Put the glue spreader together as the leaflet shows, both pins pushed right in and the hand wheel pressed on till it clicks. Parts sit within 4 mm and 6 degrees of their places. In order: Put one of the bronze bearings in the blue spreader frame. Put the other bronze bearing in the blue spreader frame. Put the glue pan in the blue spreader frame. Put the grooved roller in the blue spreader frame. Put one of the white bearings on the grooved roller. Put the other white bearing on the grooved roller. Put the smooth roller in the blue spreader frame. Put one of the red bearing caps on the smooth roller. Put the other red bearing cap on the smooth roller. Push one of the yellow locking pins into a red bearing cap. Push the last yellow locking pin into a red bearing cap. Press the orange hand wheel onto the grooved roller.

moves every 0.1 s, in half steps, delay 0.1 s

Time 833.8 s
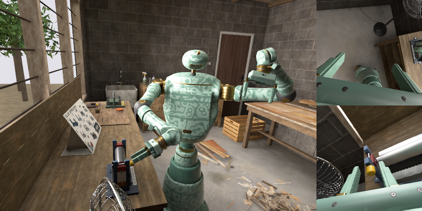C516 R475610425416543467478529593044e475573498 L619546456477591465404483521110e681546492

R470474550476508476500
R456490552473508473500
R456494552473508473500
R457494550473508473500
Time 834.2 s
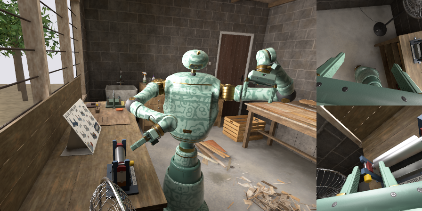C516 R469604435423551462489548587044e458572507 L619546456477591465404483521110e681546492

R457494550473510473500
R456494552473510473500
R455494554473510473500
R452496557473512473500
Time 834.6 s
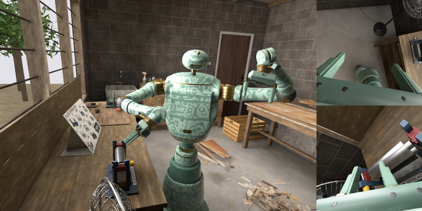C516 R462603444429556457503563578044e448573516 L619546456476591465404483521110e681546492

R450496560474514474500
R446498564476516476500
R442500566475518477500
R440506572476522479500
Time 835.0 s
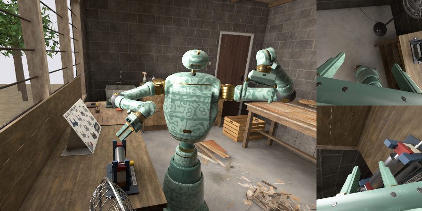C516 R450602458436560452524575561044e433571537 L619546456476591465404483521110e681546492

R436508577478526480500
R434512580479528481500
R431514580482530483500
R430516582484532488500
